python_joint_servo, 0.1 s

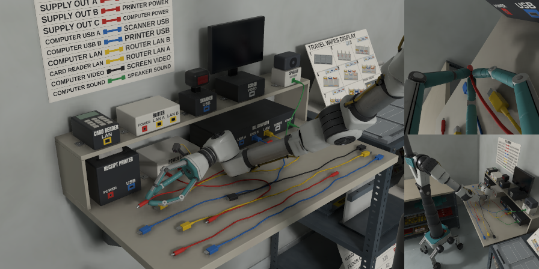R joints 31 31 -43 45 -40 59 -115, 676 -139 893, 41 88 -24, -10 -22 -97, 3, tips 0 -9 199, 6 4 200, -6 4 200. Torso joints 483. Base. Camera 107 860 1621, 35 -84 -42, -93 -38 -1
arm.servo_j([0.545, 0.543, -0.751, 0.780, -0.702, 1.025, -2.001])
arm.gripper.move(0.003)
arm.move_thumb(0.000, -0.009, 0.199)
arm.move_index(0.006, 0.004, 0.200)
arm.move_middle(-0.006, 0.004, 0.200)
torso.move(0.483)
base.move(0.000, 0.000, 0.000)

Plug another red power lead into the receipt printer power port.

arm.servo_j([0.519, 0.606, -0.736, 0.875, -0.706, 1.013, -1.952])
arm.gripper.move(0.000)
arm.move_thumb(0.000, -0.003, 0.197)
arm.move_index(-0.001, 0.000, 0.196)
arm.move_middle(0.000, 0.000, 0.198)
